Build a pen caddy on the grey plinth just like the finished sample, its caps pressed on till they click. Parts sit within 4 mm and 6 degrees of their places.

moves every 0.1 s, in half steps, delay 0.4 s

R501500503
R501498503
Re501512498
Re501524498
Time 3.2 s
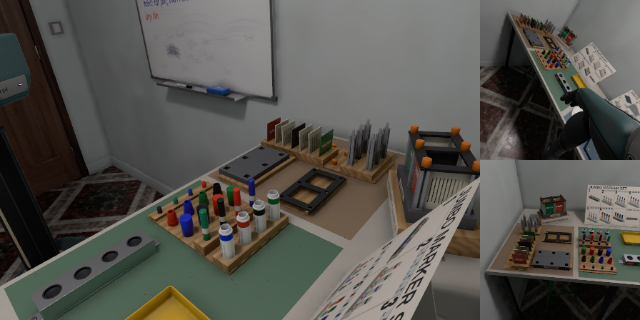C527 R331558401500600500599500483096t515488623i521606624m504606625r487607622l472604602e227515415

Re503532499
R499498502e503532499
Re503530497
R501500503
R501500503e501510498
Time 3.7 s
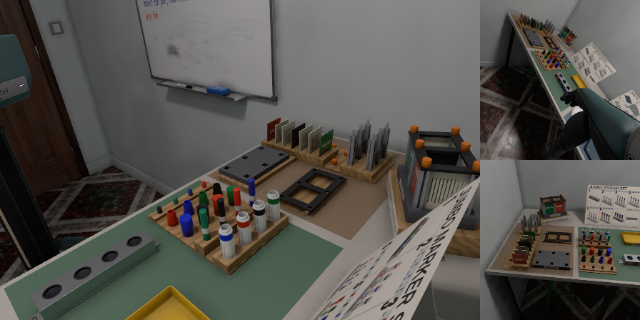C527 R332558401500600500599500483096t515488623i521606624m504606625r487607622l472604602e227517415

hold
hold
hold
hold
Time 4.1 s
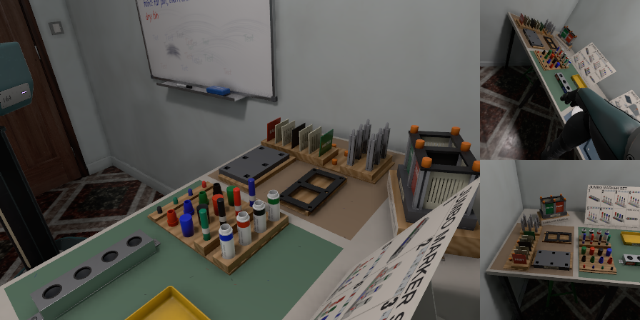C527 R331558401500600501599500483096t515488623i521606624m504606625r487607622l472604602e227523415

B501501499
B505503497
B510507495
B516511492
B522515489
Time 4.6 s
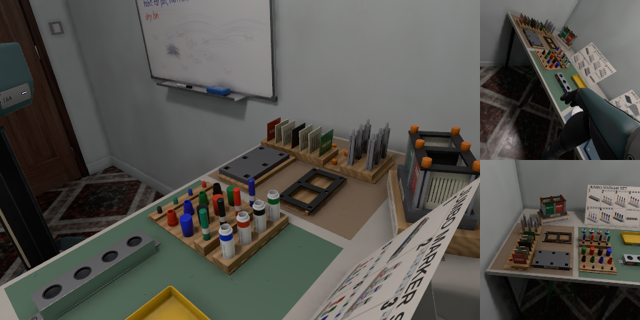C527 R331558401500600501599500483096t515488623i521606624m504606625r487607622l472604602e227523414

B527518485
B532521482
B537524480
B542527478
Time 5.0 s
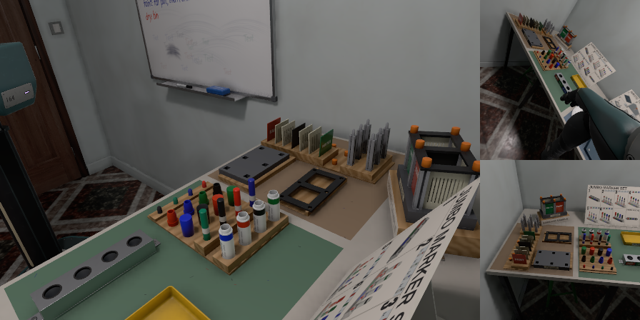C527 R333558401500600501598500482096t515488623i521606624m504606625r487607622l472604602e230523417

B545530475
B549532473
B553534471
B556536470
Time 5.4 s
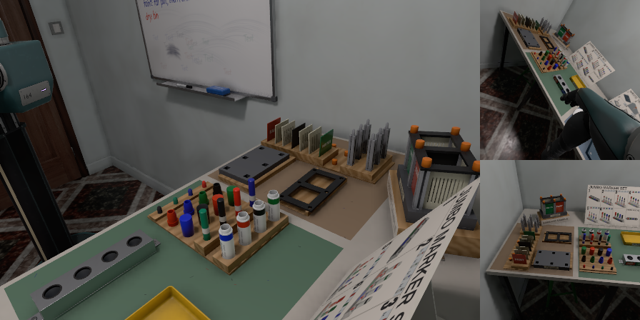C527 R341558405500600501597500477096t515488623i521606624m504606625r487607622l472604602e238523425

B559538468
B561540467
B563541466
B564541465
